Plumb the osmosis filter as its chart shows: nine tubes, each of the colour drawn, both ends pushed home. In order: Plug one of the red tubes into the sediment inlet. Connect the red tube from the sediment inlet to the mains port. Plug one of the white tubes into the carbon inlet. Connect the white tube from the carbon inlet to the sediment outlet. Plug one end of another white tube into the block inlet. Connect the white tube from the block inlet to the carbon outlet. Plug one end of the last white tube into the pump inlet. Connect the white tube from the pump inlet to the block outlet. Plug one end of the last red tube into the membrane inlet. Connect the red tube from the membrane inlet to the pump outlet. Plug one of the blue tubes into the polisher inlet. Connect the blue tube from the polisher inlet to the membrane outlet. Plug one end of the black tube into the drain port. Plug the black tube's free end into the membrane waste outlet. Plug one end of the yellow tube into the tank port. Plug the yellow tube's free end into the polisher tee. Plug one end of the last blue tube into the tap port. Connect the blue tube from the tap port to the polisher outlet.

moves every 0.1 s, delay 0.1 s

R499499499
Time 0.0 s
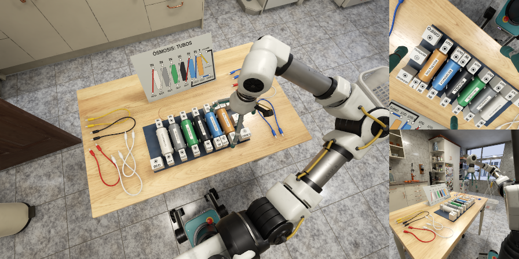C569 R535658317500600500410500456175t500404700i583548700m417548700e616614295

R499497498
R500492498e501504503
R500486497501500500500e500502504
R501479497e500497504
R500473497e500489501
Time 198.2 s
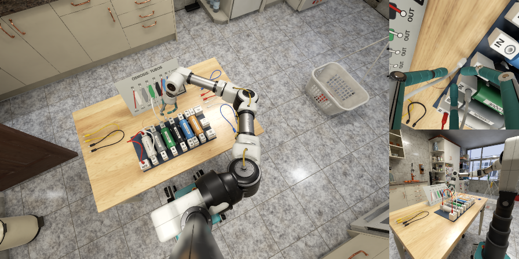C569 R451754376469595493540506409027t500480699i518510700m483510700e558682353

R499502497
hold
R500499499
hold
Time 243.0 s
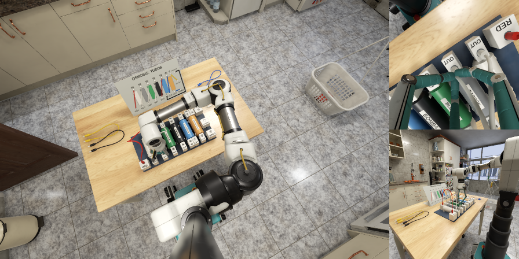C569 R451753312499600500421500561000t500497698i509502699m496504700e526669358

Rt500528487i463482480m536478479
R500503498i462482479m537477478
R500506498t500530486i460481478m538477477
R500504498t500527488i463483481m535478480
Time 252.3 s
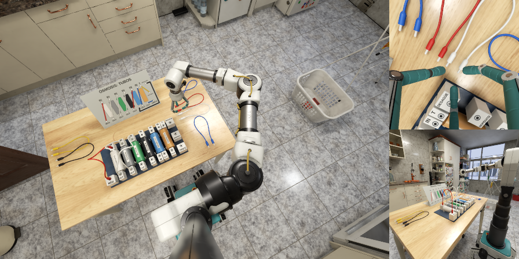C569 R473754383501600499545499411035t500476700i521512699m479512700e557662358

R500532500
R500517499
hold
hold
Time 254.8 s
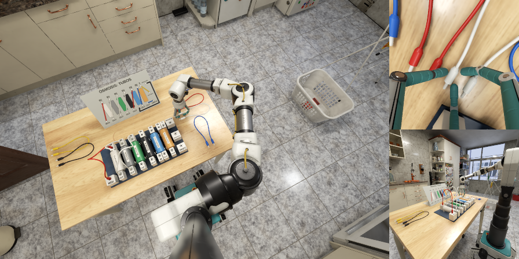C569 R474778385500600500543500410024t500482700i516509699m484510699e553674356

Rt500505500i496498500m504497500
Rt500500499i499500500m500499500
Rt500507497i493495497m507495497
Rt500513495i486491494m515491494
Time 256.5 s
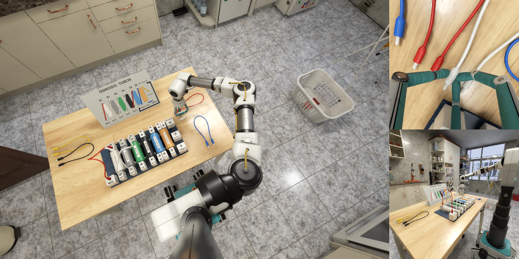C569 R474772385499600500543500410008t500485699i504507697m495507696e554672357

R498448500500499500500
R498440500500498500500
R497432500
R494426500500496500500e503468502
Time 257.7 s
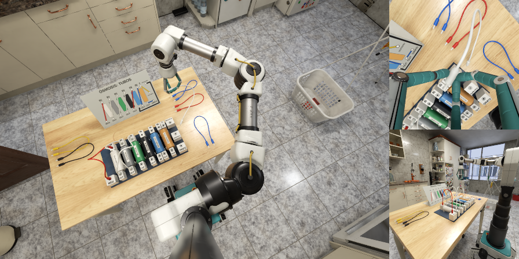C569 R466703388499600500562501422008t500485699i504507697m495507696e551642358

R465437502500474499500
R461445500501471499500
R457453497501468500500
R454461493501466500500
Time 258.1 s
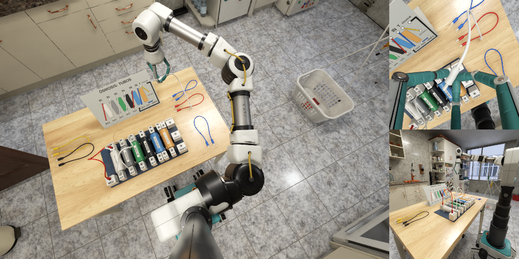C569 R454683389499600499583500444008t500485699i504507697m495507696e537632358

R453469490501463500500
R452478485501461500500
R453486481501460500500
R455493475500460500500
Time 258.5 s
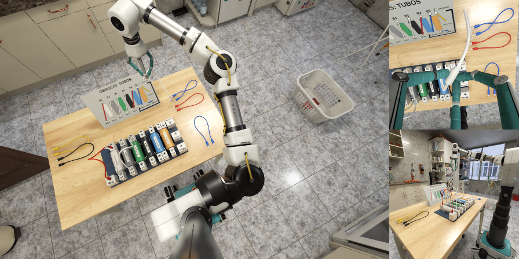C569 R439673386500600499599500483008t500485699i504507697m495507696e520626354

R457497470500459500500
R461501464501459500500
R464503460501459500500
R469506458501460501500
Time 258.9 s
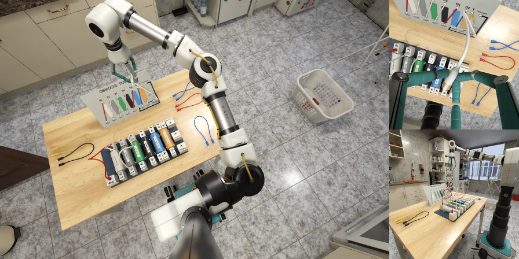C569 R425673376500600499595500530008t500485699i504507697m495507696e507625350

R473508457500462501500
R477514459500466500500
R481517463500471500500
R488514474500480500500
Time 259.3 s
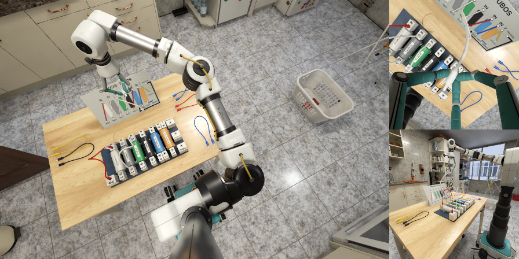C569 R416676363500600500574500568008t500485699i504507697m495507696e501626348

hold
hold
R500499498
hold
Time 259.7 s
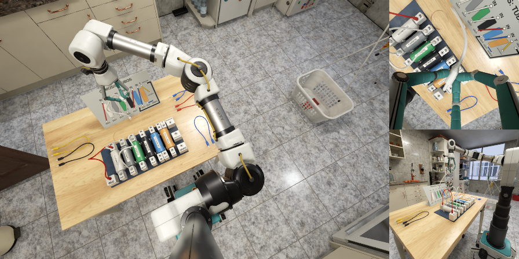C569 R414679359500600500564500577008t500485699i504507697m495507696e500628348

hold
hold
hold
hold
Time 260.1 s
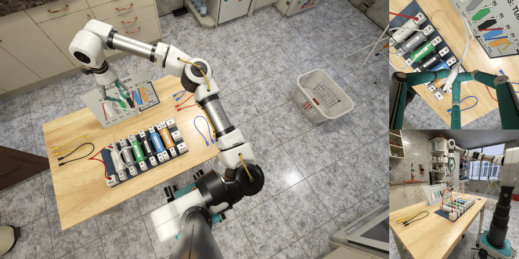C569 R414679359500600500564500577008t500485699i504507697m495507696e500628348

hold
hold
R497511490500494500500
R494523483500488500500
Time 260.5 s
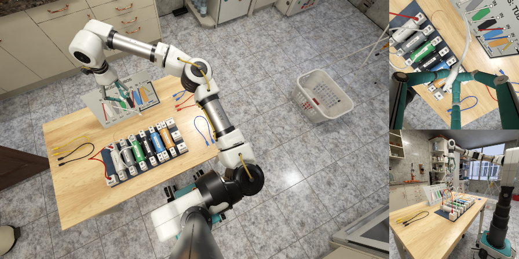C569 R414679359500600500564500577008t500485699i504507697m495507696e500628348

R493535479500485500500
R494541482500487500500
R497547487500492500500
R499553492500496500500
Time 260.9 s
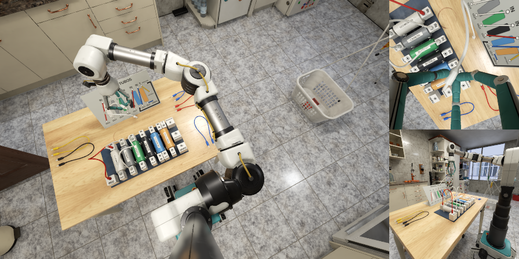C569 R412691353500600500552500585008t500485699i504507697m495507696e499633350

R501557494500498500500
R502559495
R502561496
R502561496
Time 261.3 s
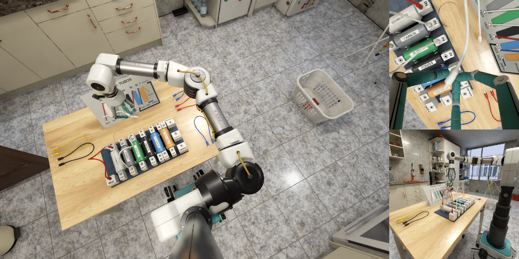C569 R412713351501600500550500587008t500485699i504507697m495507696e501646352

R502559495500499502500
R503556495501499503500
R503551495501498506500
R503547495502497509500
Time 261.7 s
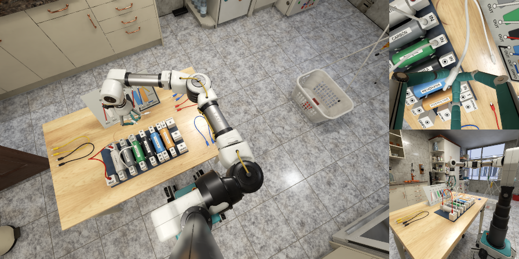C569 R413730350499600500549501587008t500485699i504507697m495507696e503654353

R503541494502495512500e526524508
R503535494503494515500
R502528494504493518500
R502522493505492521500
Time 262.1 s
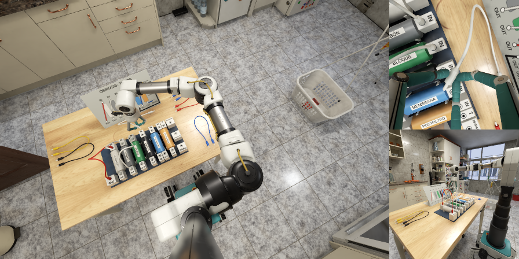C569 R413744349485599502544505590008t500485699i504507697m495507696e511662355

R502516493506491524500
R501511493508491527500
R501509493509490528500
R501508493509490528500
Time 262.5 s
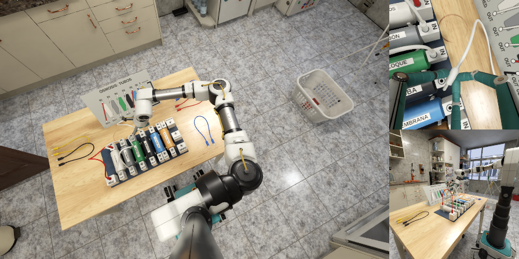C569 R412749348458590507533508594008t500485699i504507697m495507696e527669358

R500508493509491527500
R500508494509492525500
R500508494508493522500
R500507495507494519500
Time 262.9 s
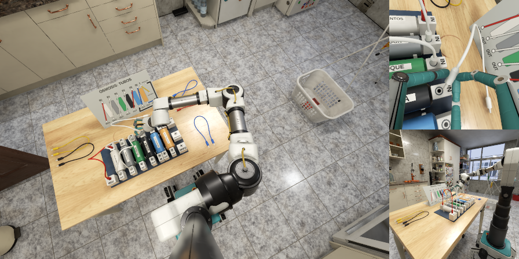C569 R410751346432572510520506598008t500485699i504507697m495507696e543678357

R499507495506495515500
R499506496505497512500
R499506497504498509500
R500505497503499507500
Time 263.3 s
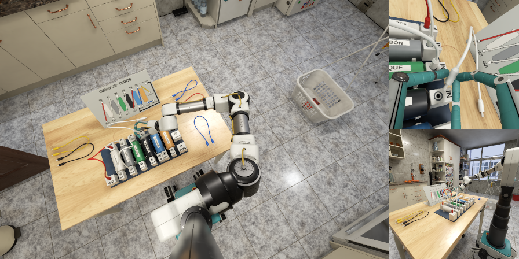C569 R408753345420559510514502599008t500485699i504507697m495507696e551686353

R500502498502499504500
R500501498
hold
hold
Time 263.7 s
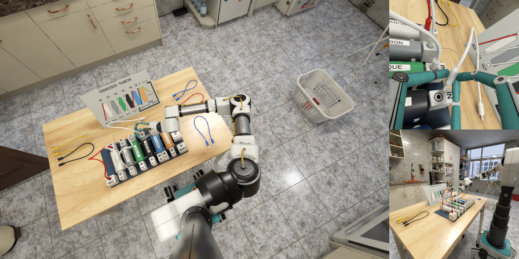C569 R408754345417555511513501599008t500485699i504507697m495507696e553690351

hold
R505504497502500503500t500520493i486487493m514488493
R509509496503499505500t500522492i483486491m516486491
R510513495504499505500m517486491
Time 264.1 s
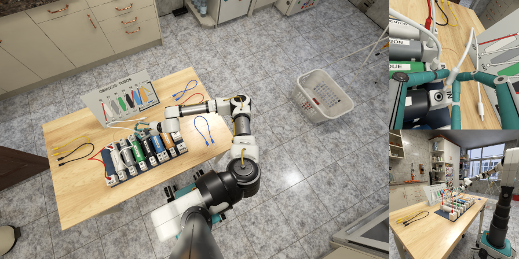C569 R409754345416554511513500599008t500485699i504507697m496507696e554690351

R506511497503499504500t500523492
R502510498
R500509500
hold
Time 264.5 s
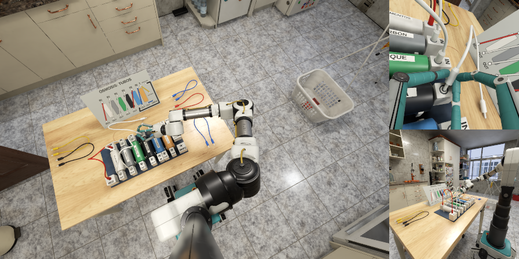C569 R411758344414550512512497599008t500485699i504507696m496507696e558695348

R501503499
R503501499
R506501499500500499500
R508500499
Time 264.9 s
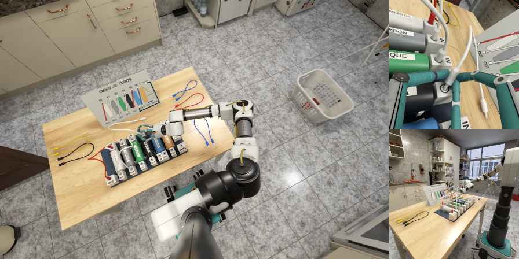C569 R411759344414549512512498599008t500485699i504507696m496507696e558696348

R509500499500500498500
R510500499500500497500
R510500499
R508501499
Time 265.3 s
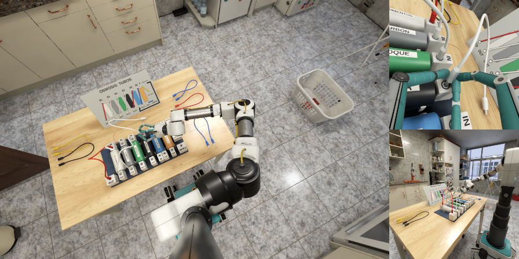C569 R414759344415551511512498599007t500485699i504507697m496507696e560695348

R507502500500501498500
R505502500
hold
hold
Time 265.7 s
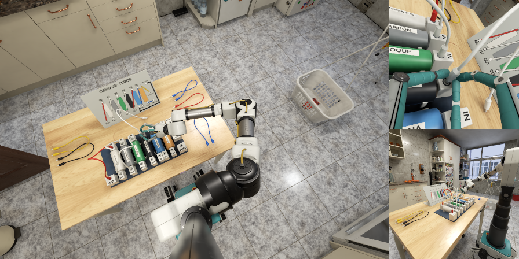C569 R415759344415552512512498599008t500485699i504507697m496507696e561694348

hold
hold
hold
hold
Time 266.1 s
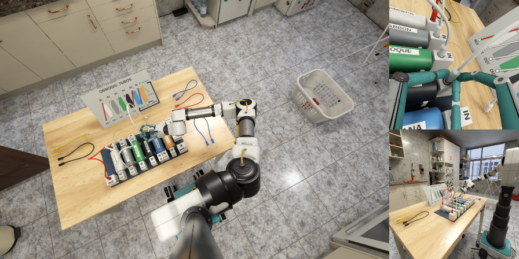C569 R415759344415552512512498599008t500485699i504507697m496507696e561694348

hold
hold
hold
hold
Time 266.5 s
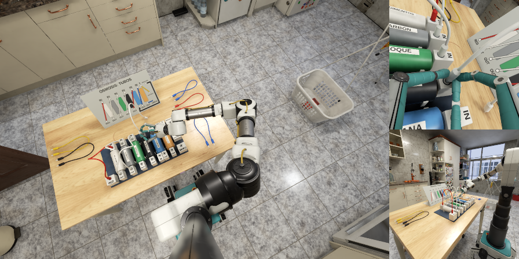C569 R416759344415552512512498599008t500485699i504507697m496507696e561694348

hold
R501501499503500499500
R501501498505500499500
R501503498505500499500
